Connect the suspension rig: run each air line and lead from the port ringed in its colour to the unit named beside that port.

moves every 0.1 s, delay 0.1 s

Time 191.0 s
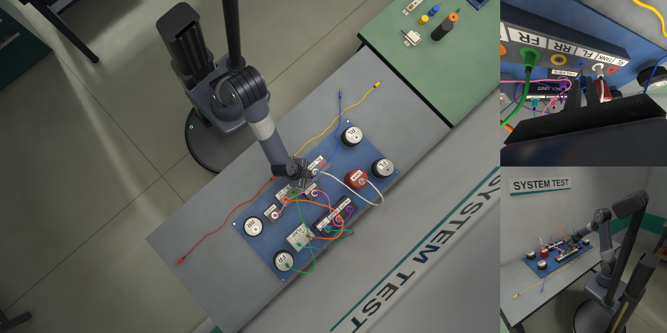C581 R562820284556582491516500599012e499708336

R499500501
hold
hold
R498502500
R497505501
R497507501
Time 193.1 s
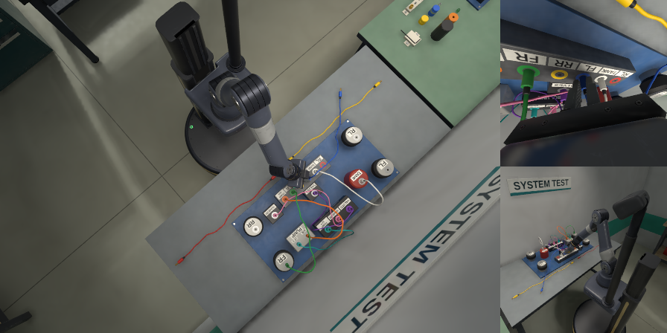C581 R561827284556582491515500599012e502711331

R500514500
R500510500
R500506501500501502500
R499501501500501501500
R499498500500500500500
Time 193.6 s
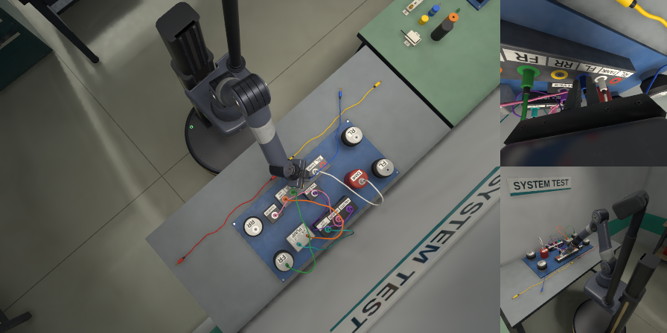C581 R561827284556582491516500599012e501711332

R499497500
hold
hold
R499499500
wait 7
R499499500500500500514
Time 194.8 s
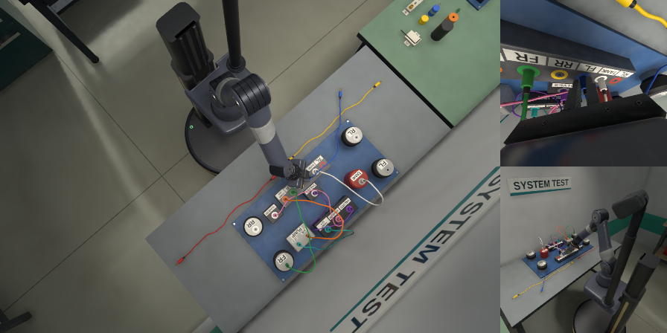C581 R561827284556582491516500599012e501711332

hold
hold
hold
R499499501500500500504
R495492502
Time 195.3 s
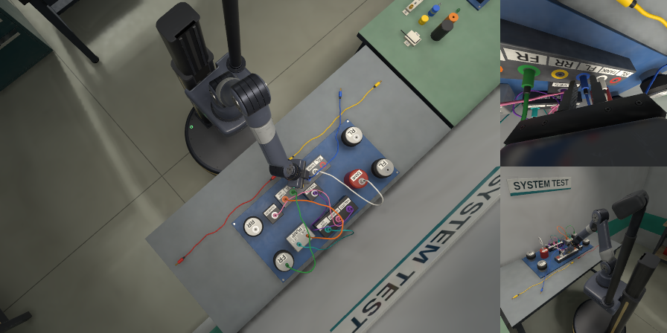C581 R561827284556582491516500599030e501711332

R490482502
R485468502
R483456503500501500500
R485446503501504503500
R489441503502508508500
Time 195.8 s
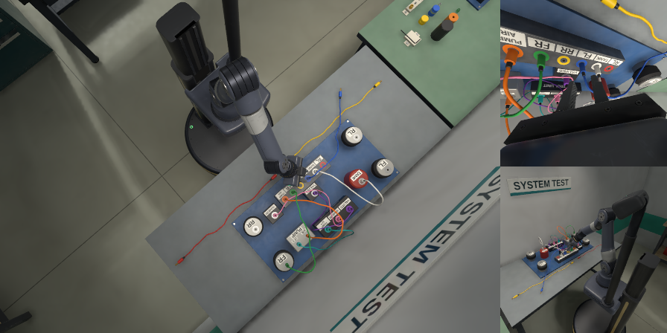C581 R554808285555583490518500598030e491703346

R494440503504512513500
R499442504505517516500
R508451516507519517500
R518462530508520517500
R525484542509519516500
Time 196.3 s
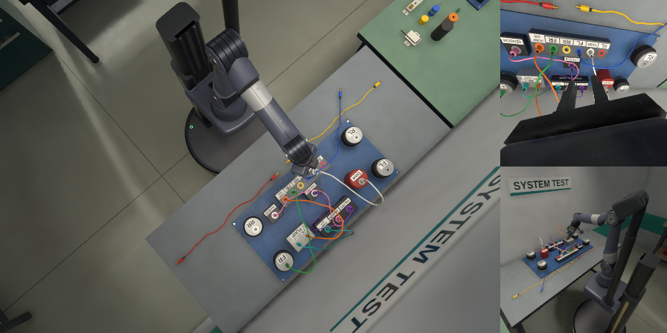C581 R555782290529595487543499590030e485701359

R529503549510519515500
R531516551512520514500
R531523550513520513500
R529527548514519512500
R528529548515519512500
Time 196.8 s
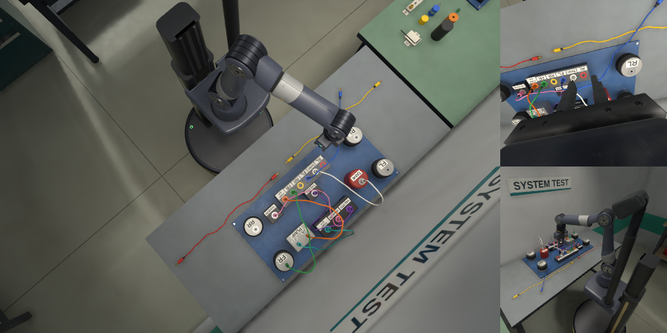C581 R571786316500600500573500568030e498703356

R528530547516519511500
R528531547517519509500
R527532546517519508500
R526531545517519507500
R526532545518519505500
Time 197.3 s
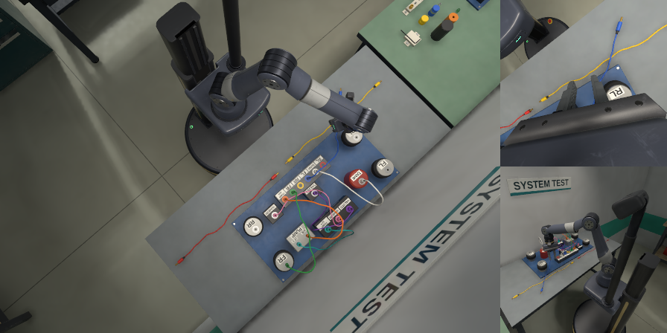C581 R586803341486594531592501539030e520712351

R526533545519520504500
R526533544519520502500
R526534543519520501500
R524535541519520500500
R521534537519520499500
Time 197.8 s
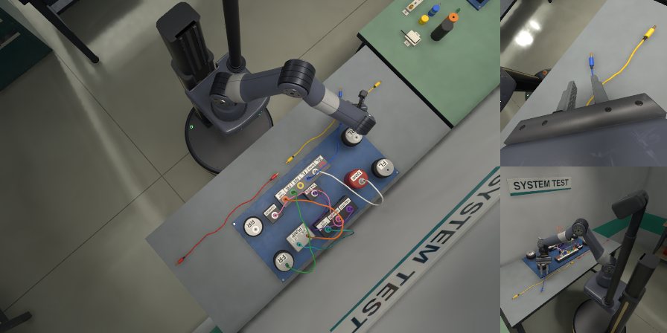C581 R602823367499575566600501501030e539726349

R514529526518519497500
R508523516516517497500
R503515507511513497500
R501506502505507498500
R499502500
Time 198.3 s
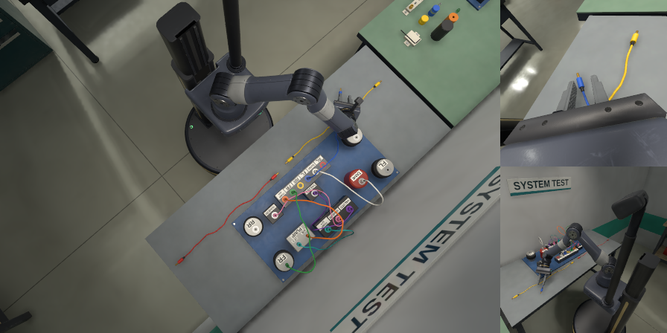C581 R606833376519558579597500476030e544733347

hold
hold
hold
R498501502500500499495
R496503505500499499500
R494507508500498500500
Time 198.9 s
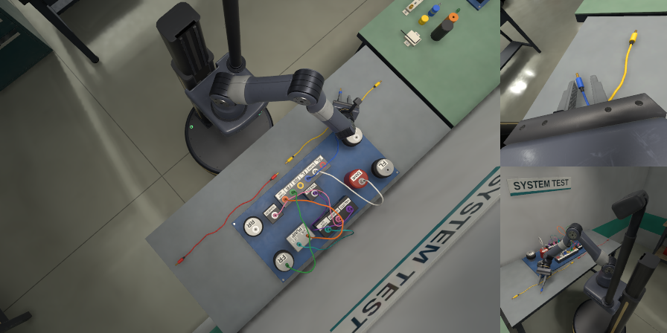C581 R606834377520557579597500475025e545733346

R494511510500498500500
R495514509500498500500
R496514506500498500500
R497509503
R499504501500499499500
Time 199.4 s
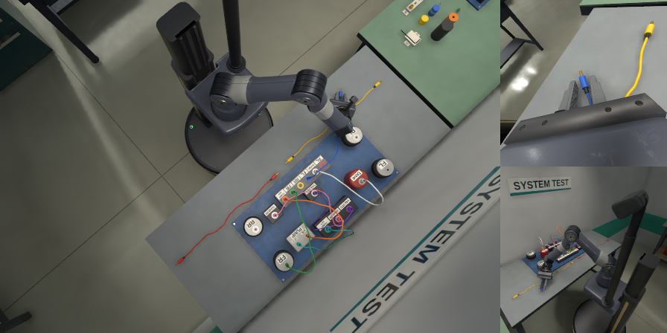C581 R604841381517557580598500479025e548737348

R499501500
R499501500500500500500
R499501500500500500475
hold
hold
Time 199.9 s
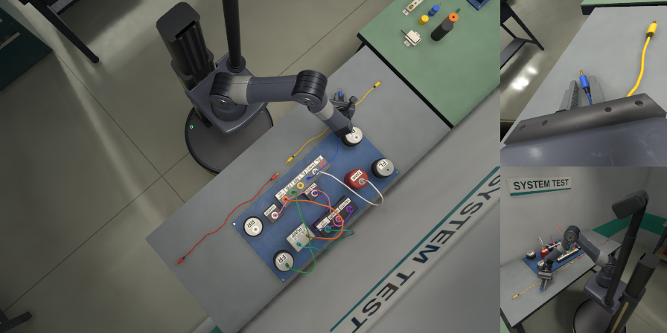C581 R603841381516557581598500480019e549737347

hold
hold
hold
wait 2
R501492497495499501500
R503483493489497502500
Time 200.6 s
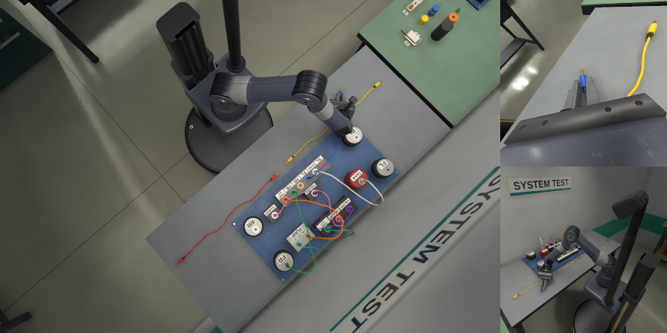C581 R604840380516559579598500480012e548736348

R507473480483495503500
R513469465478494503500
R519468452475493503500
R522470446475492502500
R523473443475493502500
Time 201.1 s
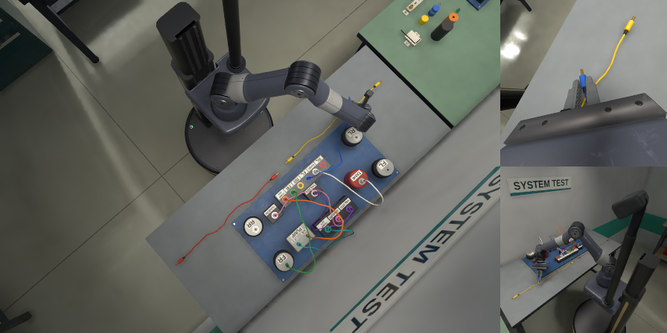C581 R611827364505583555600499491012e542728351

R524475441475493501500
R525476440475493500500
R525477439475493500500
R524479441475493499500
R524480441475492498500
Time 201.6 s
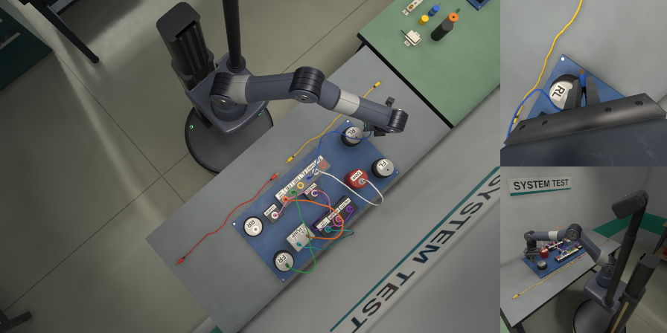C581 R625814332499599514600500505012e546733348

R525480440474492497500
R524483441475493497500
R524487441475493496500
R523493446475493495500
R517502459476493495500
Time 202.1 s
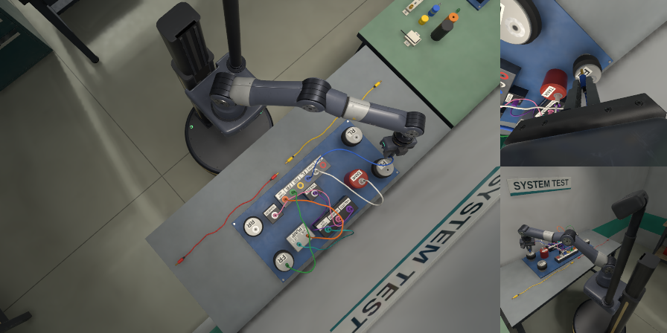C581 R638805300506595468598500518012e553746345

R510510475480493495500
R505510489486495496500
R501507498493497498500
R499505501
hold
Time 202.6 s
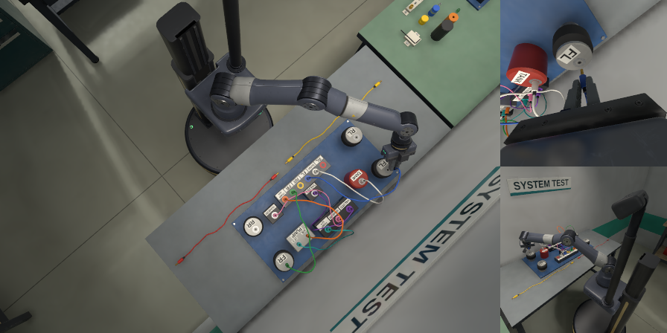C581 R643809290515582445596500527012e554746346

R498501501
hold
R499500500
hold
hold
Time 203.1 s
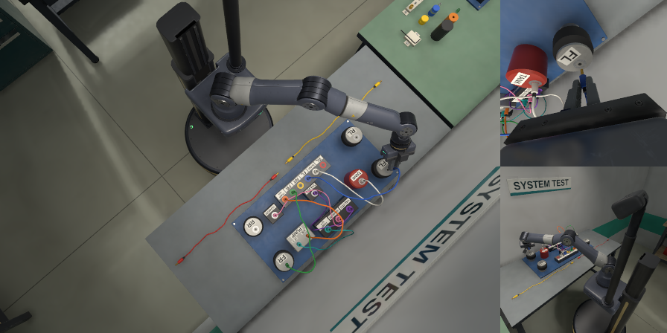C581 R643809290515583446596500527012e554746346

hold
hold
hold
R498498501
hold
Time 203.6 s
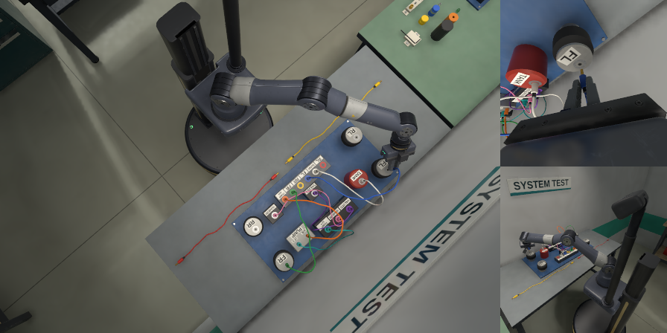C581 R643809290515583446596500527012e554746346

hold
hold
R498502501
R497505501
R497506501
R498506500
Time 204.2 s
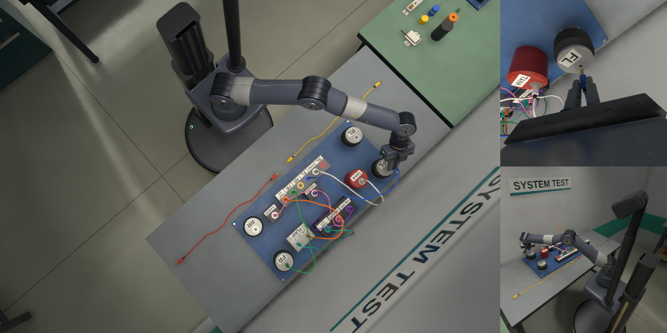C581 R642811291515583446596500527012e554745347

R499507500
R499507500
R498507500
R498507500
R498507500
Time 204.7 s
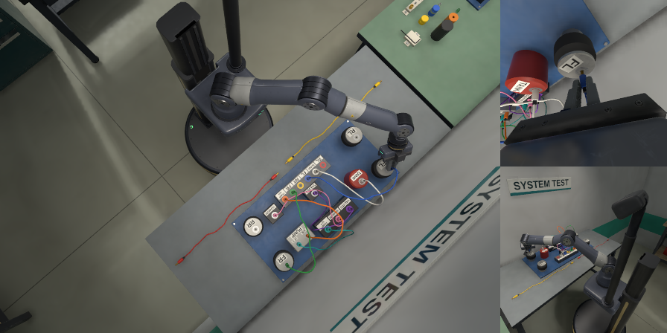C581 R642814291516582445596500527012e554746346

hold
hold
hold
R498508500
R498513500502500501500
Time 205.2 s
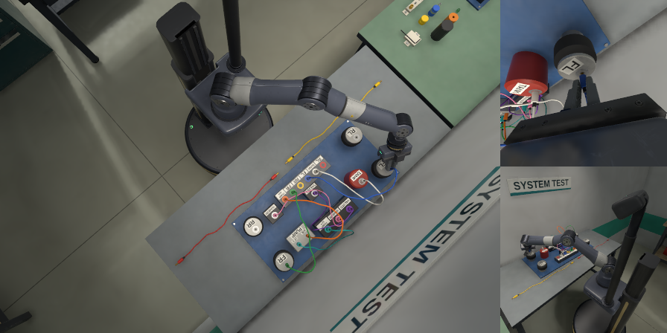C581 R642815291516582445596500527012e554746346

R498518499
R498521499
R498523499503500502500
R498522499
hold
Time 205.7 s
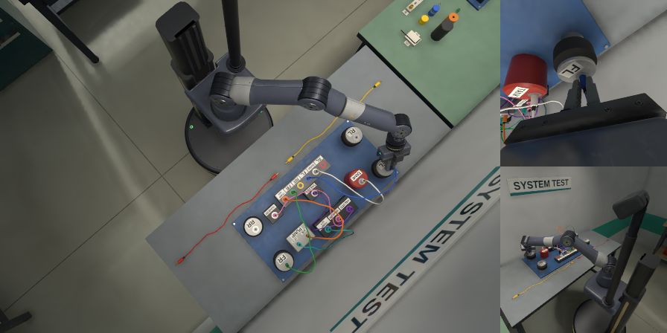C581 R643816291516582445596499527012e555747346

R498520499
R498515499
R497508500502500502500
R497502500501500501500
R497497500
R497496500
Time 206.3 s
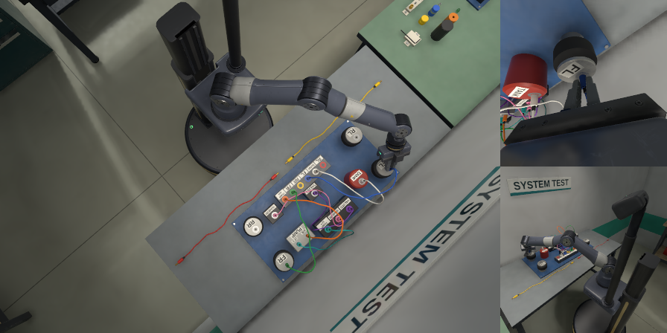C581 R643817291516582445596499527012e554747346

hold
hold
R498498500
hold
hold
hold
R498499500
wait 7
R499499500500500500514
hold
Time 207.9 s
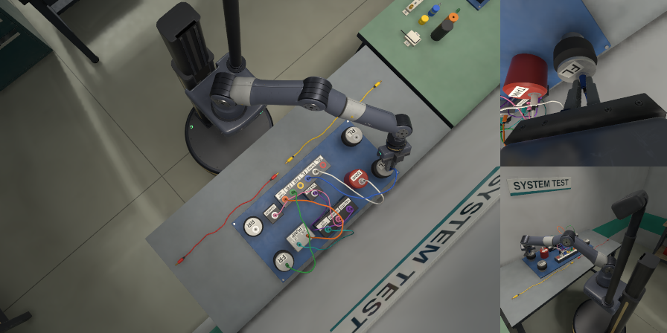C581 R643816291516583446596500527012e554747346

hold
hold
R498498501500500500504
R497491504
R495483509499500500500
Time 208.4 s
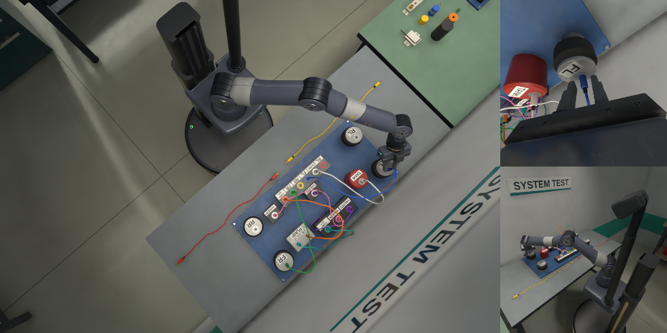C581 R642816291515583446596500527030e554746347

R494471514
R493459518500501500500
R493449516503502501500
R492444510506504501500
R479451502510507502500
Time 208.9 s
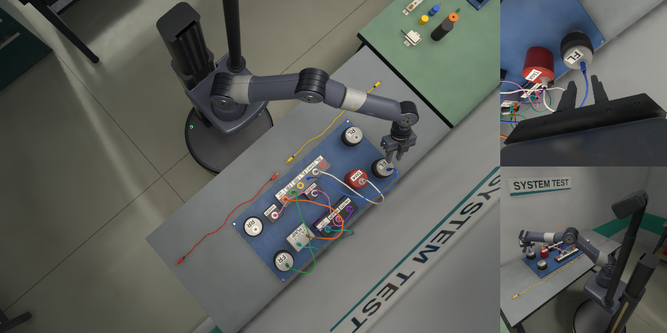C581 R640796299514584447597500525030e550738350

R462461496513510503500
R449475492515511503500
R442486492516511502500
R440495492516511501500
R438498491516512501500
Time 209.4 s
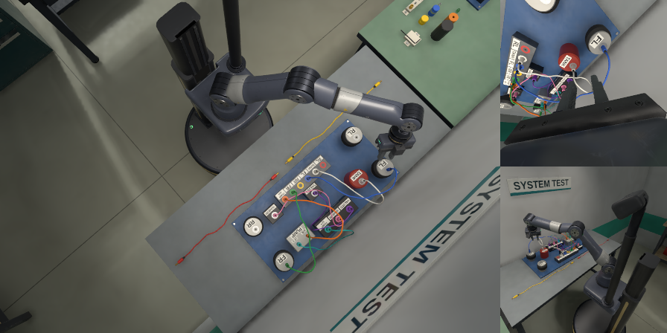C581 R620781296503594466600500509030e539727346

R439500491516511500500
R439501491516511499500
R439501491515511499500
R440501491515511499500
R439501491515511498500
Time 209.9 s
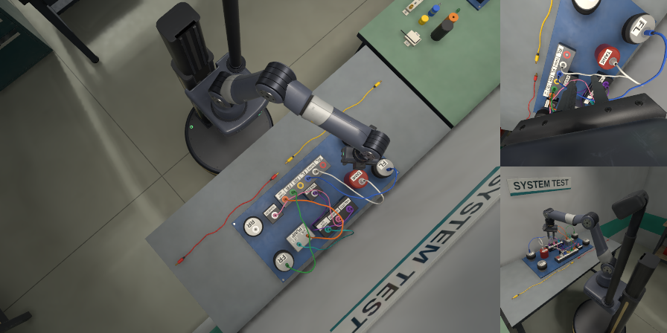C581 R588782292500600494599499488030e518713342

R440501491515511497500
R440501491515511497500
R439501491515511496500
R440503491515511495500
R442507492514510495500
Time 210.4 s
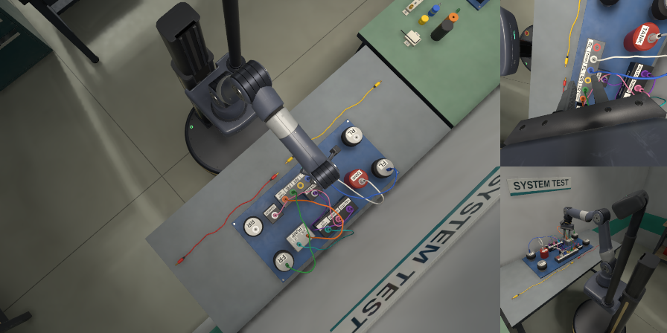C581 R555783287508597522594499467030e500707340

R444516492514511494500
R448526493514511493500
R458539494513511493500
R470549496512510493500
R482556498513510492500
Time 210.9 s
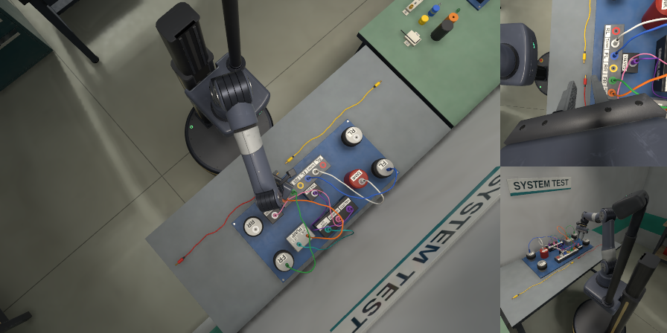C581 R527794283527586543585499448030e489708332

R493558500512511492500
R499556501511511491500
R501553502511511490500
R501543501510511490500
R500531501509509491500
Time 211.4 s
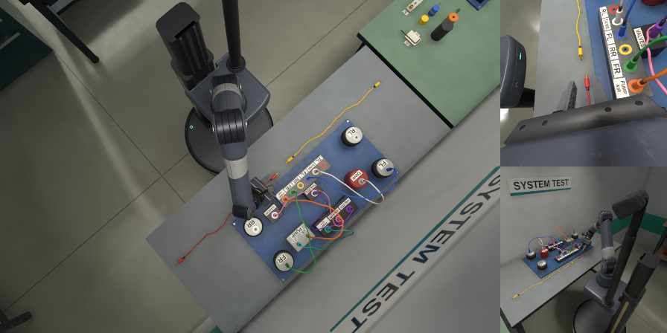C581 R523827284553566553571500430030e485725306

R500518501506506494500
R500508501502503497500
R500502501
R500500501500501500500
hold
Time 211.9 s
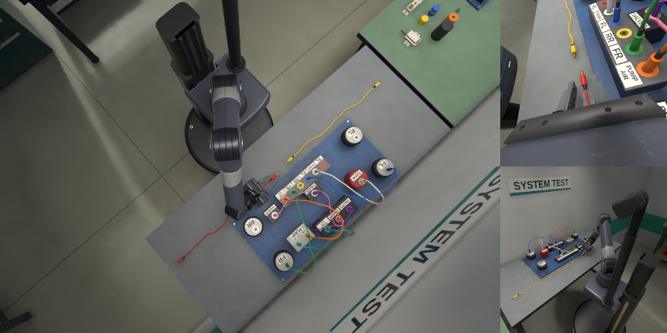C581 R523834284562557553565499424030e483730300

hold
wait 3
R501500501
hold
hold
hold
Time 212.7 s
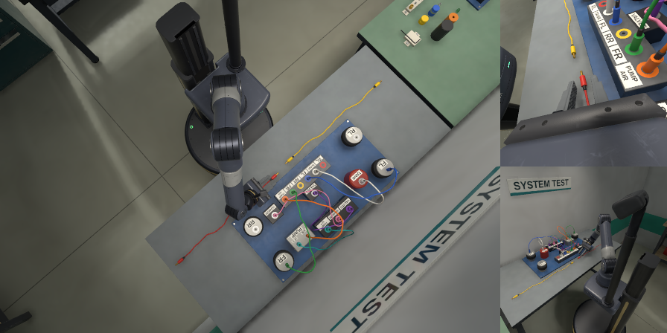C581 R524834284562558553565500424030e483730300

R501501502500499500493
R503503505
R505507508
R505510509
R504513507501499500500
R503513505
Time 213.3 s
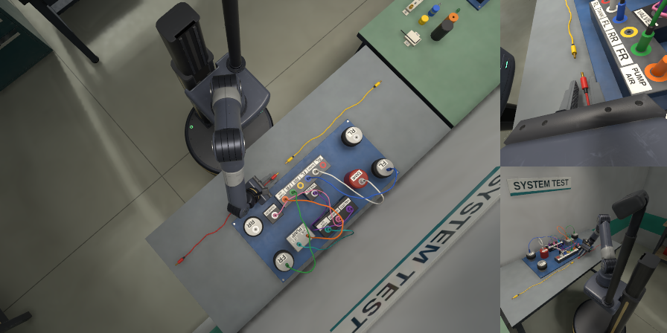C581 R526837287562557554566500425023e485732299

R502509502
R501504502
R500501501
hold
R500500501500500500477
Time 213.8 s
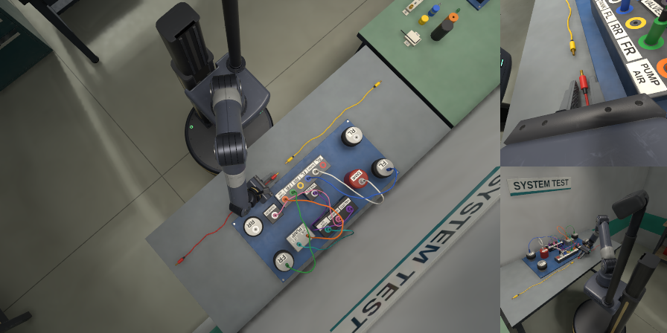C581 R526841288561557555566500425023e486734297

hold
hold
hold
hold
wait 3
R500493502496497503500
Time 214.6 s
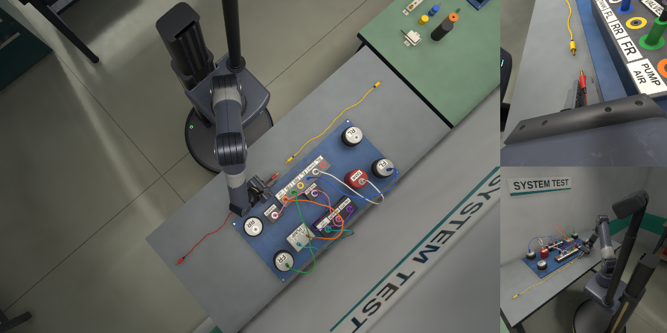C581 R526841288561557555566501425012e486734297

R501485506492494507500
R504478519487491512500
R507474534484489516500
R509476547482487516500
R510480554481487515500
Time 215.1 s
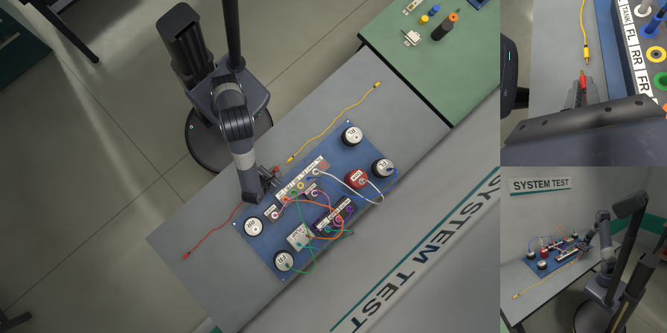C581 R529831298540578548577500436012e491719314

R510484557480487514500
R511486557480487513500
R513487556480487511500
R515488552480488510500
R523486544480488509500
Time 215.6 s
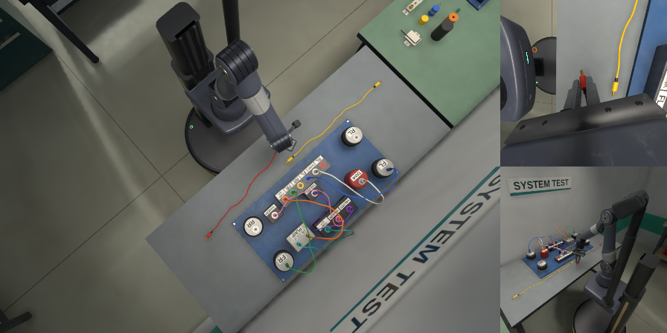C581 R535824328509598519590500457012e492702352

R534483532480487508500
R541482508478487507500
R544484482477487506500
R542488463477488505500
R538490454476488504500
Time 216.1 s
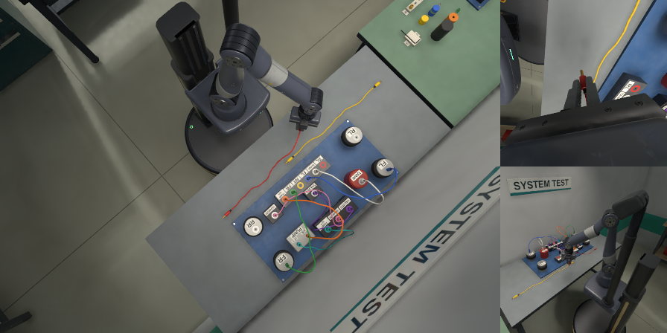C581 R555815332496598479598500480012e494701363

R534492450476487503500
R533494450477488501500
R532499451483491500500
R529504454490495500500
R522511464
